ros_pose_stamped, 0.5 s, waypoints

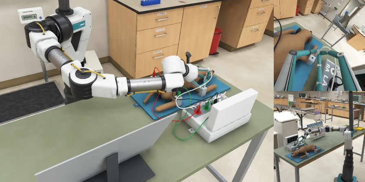R 735 227 118, 30 82 -50, 95 -31 5, 6, tips 0 -16 198, 2 4 196, -6 4 198. Base. Camera 987 -772 728, -45 67 -59, 82 57 3
pose: {position: {x: 0.7349, y: 0.2266, z: 0.1176}, orientation: {x: -0.692, y: -0.518, z: -0.420, w: 0.275}}
gripper: {position: 0.0058}
thumb: {thumb_x: 0.0000, thumb_y: -0.0160, thumb_z: 0.1981}
index: {index_x: 0.0020, index_y: 0.0045, index_z: 0.1964}
middle: {middle_x: -0.0058, middle_y: 0.0038, middle_z: 0.1980}
base: {forward: 0.0000, left: 0.0000, turn_left: 0.000}

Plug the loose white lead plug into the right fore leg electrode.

pose: {position: {x: 0.7354, y: 0.2257, z: 0.0880}, orientation: {x: -0.688, y: -0.526, z: -0.424, w: 0.267}}
gripper: {position: 0.0112}
thumb: {thumb_x: 0.0000, thumb_y: 0.0025, thumb_z: 0.1917}
index: {index_x: -0.0135, index_y: -0.0076, index_z: 0.1881}
middle: {middle_x: 0.0154, middle_y: -0.0093, middle_z: 0.1877}
base: {forward: 0.0000, left: 0.0001, turn_left: 0.000}
